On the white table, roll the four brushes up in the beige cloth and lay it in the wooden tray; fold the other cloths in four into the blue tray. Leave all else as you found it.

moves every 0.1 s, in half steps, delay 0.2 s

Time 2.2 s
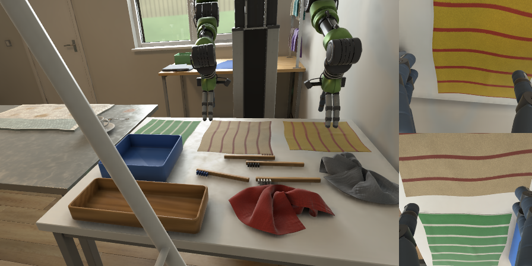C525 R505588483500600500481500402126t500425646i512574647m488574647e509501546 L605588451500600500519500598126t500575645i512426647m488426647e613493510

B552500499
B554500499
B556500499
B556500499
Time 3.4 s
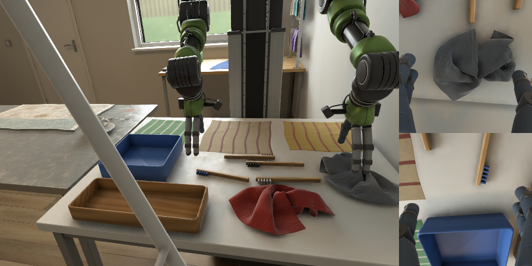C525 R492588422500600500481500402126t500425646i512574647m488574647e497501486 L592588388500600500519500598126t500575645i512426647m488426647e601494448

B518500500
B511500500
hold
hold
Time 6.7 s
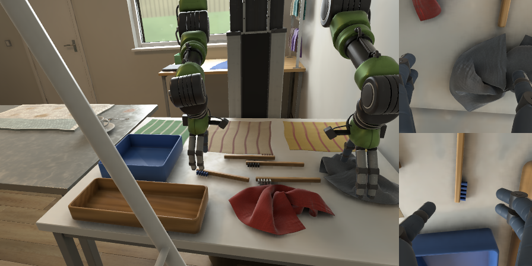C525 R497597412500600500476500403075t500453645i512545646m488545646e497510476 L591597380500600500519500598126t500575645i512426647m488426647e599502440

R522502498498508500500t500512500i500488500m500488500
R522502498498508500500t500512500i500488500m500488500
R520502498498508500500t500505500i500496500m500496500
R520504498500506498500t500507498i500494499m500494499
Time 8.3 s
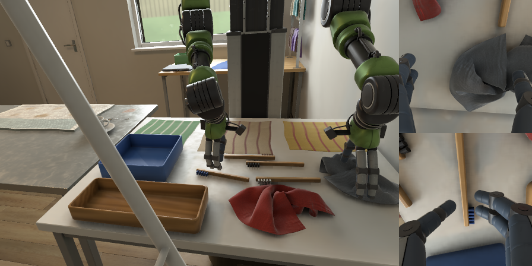C525 R508601411500600500460500408027t500477646i512521647m488521647e499509473 L591597380500600500519500598126t500575645i512426647m488426647e599502440

R504512500
R502512500
R502512500
R502510502
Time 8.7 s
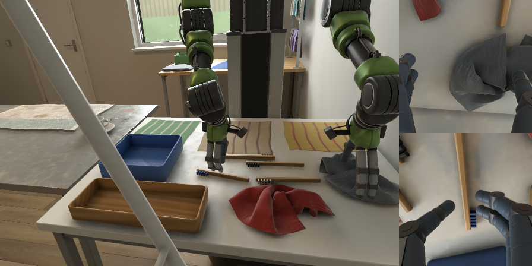C525 R509603410500600500459500409028t500477646i512522647m488522647e499508472 L591597380500600500519500598126t500575645i512426647m488426647e599502440

R502510502
hold
hold
hold
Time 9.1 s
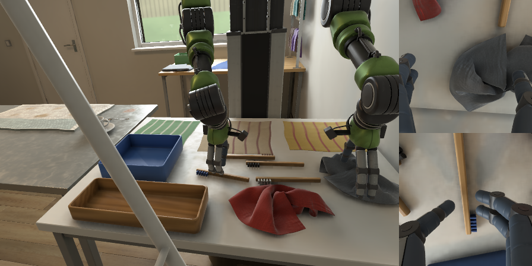C525 R509605410500600500459500409028t500477646i512522647m488522647e499507470 L591597380500600500519500598126t500575645i512426647m488426647e599502440

hold
hold
hold
R500498504
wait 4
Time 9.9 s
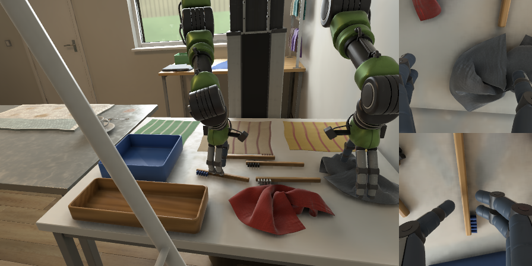C525 R509605410500600500459500409028t500477646i512522647m488522647e499507470 L591597380500600500519500598126t500575645i512426647m488426647e599502440

R500504504
R500508504
R500512502
R500512500
R500512500
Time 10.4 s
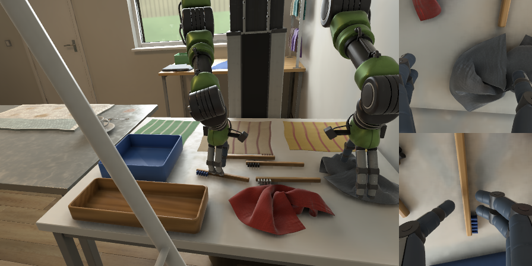C525 R509606411500600500459500409028t500477646i512522647m488522647e500507470 L591597380500600500519500598126t500575645i512426647m488426647e599502440

R500512502
R500510502
R500508504
R500504502
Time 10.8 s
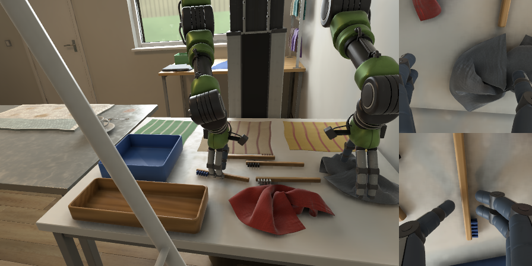C525 R509608410500600500459500409028t500477646i512522647m488522647e500506468 L591597380500600500519500598126t500575645i512426647m488426647e599502440

R500504502
R500504502
R500504502
R500504502
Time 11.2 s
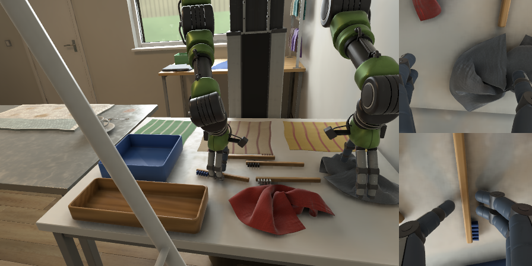C525 R509610411500600500459500409028t500477646i512522647m488522647e500506466 L591597380500600500519500598126t500575645i512426647m488426647e599502440

R500504502
R500498502
hold
hold
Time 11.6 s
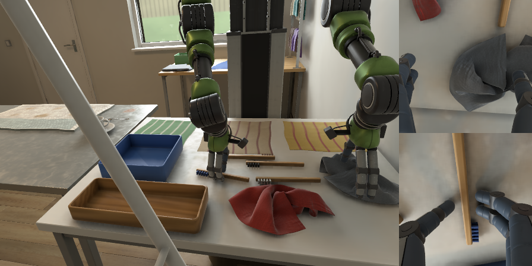C525 R509610410500600500459500409028t500477646i512522647m488522647e500505466 L591597380500600500519500598126t500575645i512426647m488426647e599502440

hold
Rt500501500
hold
Rt500504500i500496500m500496500
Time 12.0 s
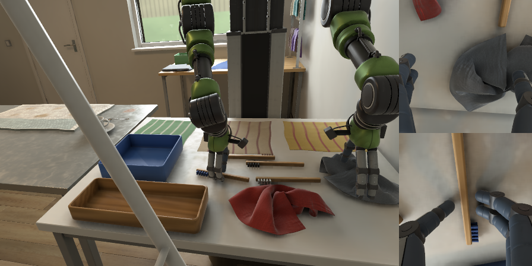C525 R509610410500600500459500409028t500477646i512522647m488522647e500505466 L591597380500600500519500598126t500575645i512426647m488426647e599502440

Rt500505500i500495500m500495500
Rt500505500i500495500m500495500
Rt500505500i500495500m500495500
Rt500505500i500495500m500495500
Rt500505500i500495500m500495500
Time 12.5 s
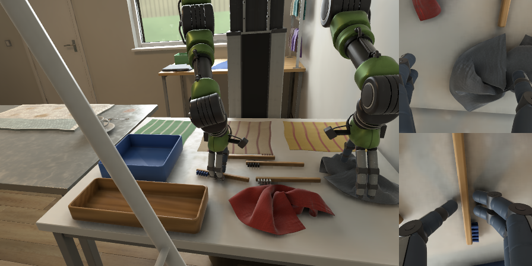C525 R509610410500600500459500409018t500482646i512517647m488517647e500505466 L591597380500600500519500598126t500575645i512426647m488426647e599502440

Rt500505500i500494500m500494500
Rt500505500i500494500m500494500
Rt500502499i500498499m500498499
Rt500506497i500496498m500496498
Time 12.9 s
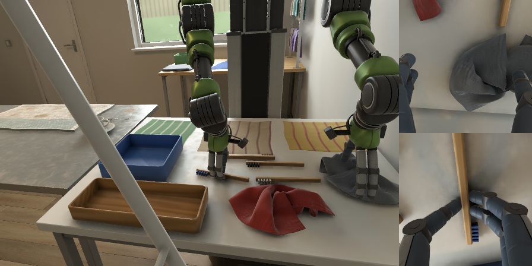C525 R509610410500600500459500409008t500486646i512512647m488512647e500505466 L591597380500600500519500598126t500575645i512426647m488426647e599502440

Rt500510495i500493496m500493496
Rt500511495i500492496m500492496
Ri500491496m500491496
hold
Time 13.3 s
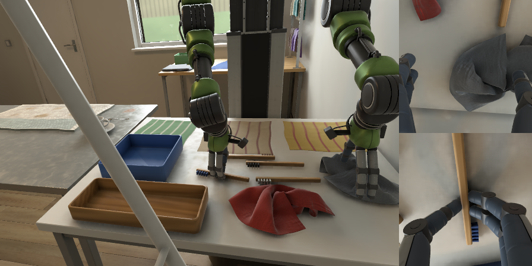C525 R509610410500600500459500409006t500488645i512511647m488511647e500505466 L591597380500600500519500598126t500575645i512426647m488426647e599502440

hold
R500492504
R500486504
R500478502
R500472500
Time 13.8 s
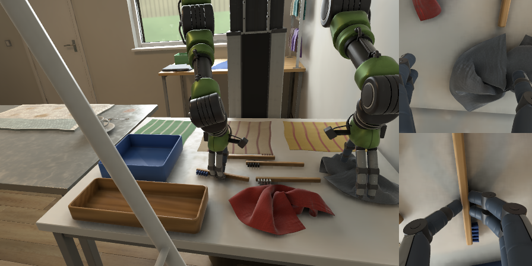C525 R509609411500600500459500409006t500488645i512511646m488511646e500506467 L591597380500600500519500598126t500575645i512426647m488426647e599502440

R500468502
R500468502
R500476502
hold
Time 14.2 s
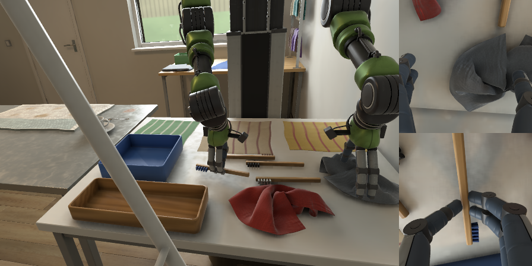C525 R509604410500600500459500409006t500488645i512511646m488511646e499508471 L591597380500600500519500598126t500575645i512426647m488426647e599502440

hold
hold
R504494518
R511490537
R519486558
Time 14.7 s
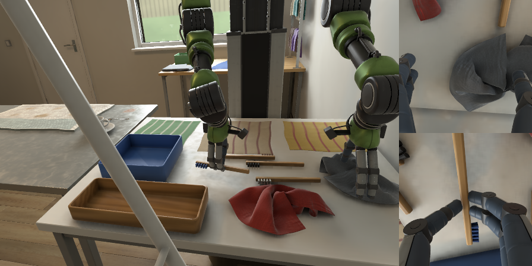C525 R509603411500600500459500409006t500488645i512511646m488511646e499508473 L591597380500600500519500598126t500575645i512426647m488426647e599502440

R522486570
R527490581500496500500
R528496589500492500500
R529498595500488498500
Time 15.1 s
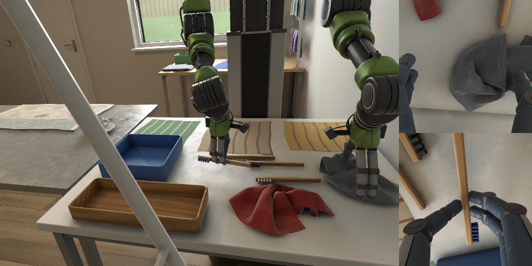C525 R512601420500600500459499409006t500488645i512511646m488511646e500513486 L591597380500600500519500598126t500575645i512426647m488426647e599502440

R531500601500488498500
R532500605500488498500
R532502609500486500500
R530502609500486500500
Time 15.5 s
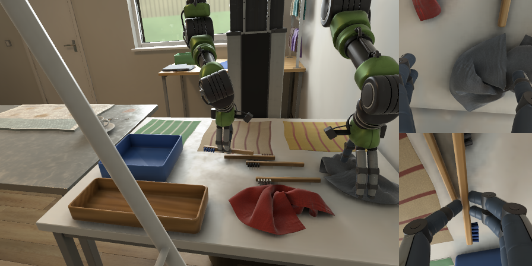C525 R518601436500600500465500406006t500488645i512511646m488511646e499515502 L591597380500600500519500598126t500575645i512426647m488426647e599502439

R530502607502486500500
R527502601502488500500
R525504595500488498500
R522508586500490498500
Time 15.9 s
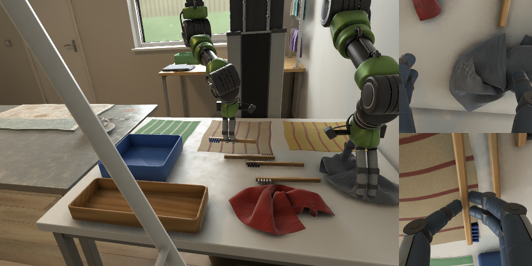C525 R523601454500600500473500404006t500488645i512511646m488511646e496515517 L591597380500600500519500598126t500575645i512426647m488426647e599502439

R519514580
R516520568
R513524555
R509522535
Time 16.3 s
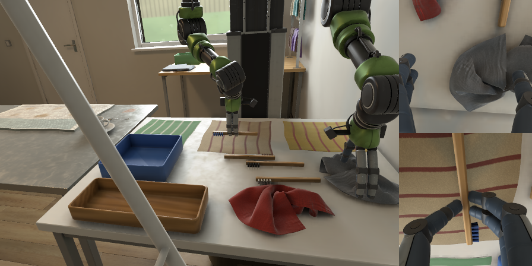C525 R527603469500600500478500402006t500488645i512511646m488511646e490514525 L591597380500600500519500598126t500575645i512426647m488426647e599502439

R504516516
R501514506
R500514502
R500514502
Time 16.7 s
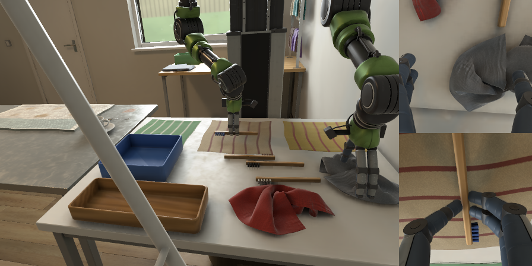C525 R528607474500600500478500402006t500488645i512511646m488511646e489513526 L591597380500600500519500598126t500575645i512426647m488426647e599502439

R500512502
hold
hold
hold
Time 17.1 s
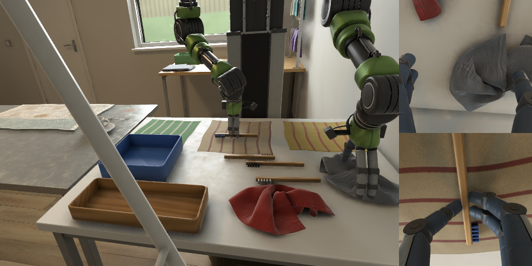C525 R528609474500600500478500402006t500488645i512511646m488511646e489514526 L591597380500600500519500598126t500575645i512426647m488426647e599502439

Rt500507497i500493497m500493497
Rt500502499i500498499m500498499
Rt500499500i500501500m500501500
Rt500498500i500502500m500502500
Rt500497500i500503500m500503500
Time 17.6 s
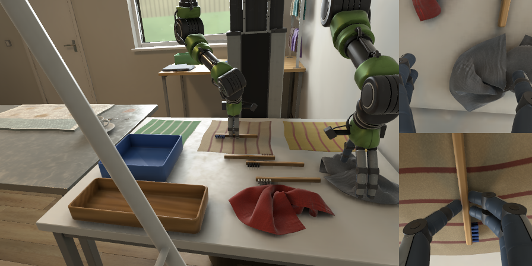C525 R528609474500600500478500402008t500487645i512512646m488512647e489514526 L591597380500600500519500598126t500575645i512426647m488426647e599502439

Rt500496500i500504500m500504500
Rt500494500i500506500m500506500
Ri500505500m500505500
hold
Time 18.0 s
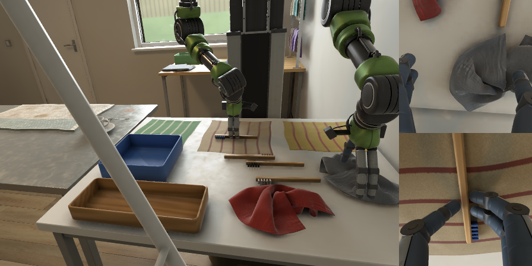C525 R528609474500600500478500402015t500483645i512515647m488515647e489514526 L591597380500600500519500598126t500575645i512426647m488426647e599502439

Ri500502500
Rm500501500
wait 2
R502480498
R505460490500500502500
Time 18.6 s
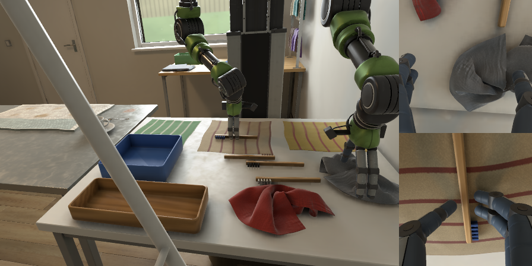C525 R528609474500600500478500402023t500479645i512520647m488520647e489514526 L591597380500600500519500598126t500575645i512426647m488426647e599502439

R509454467
R514462441
R518476411
R522486392500498500500
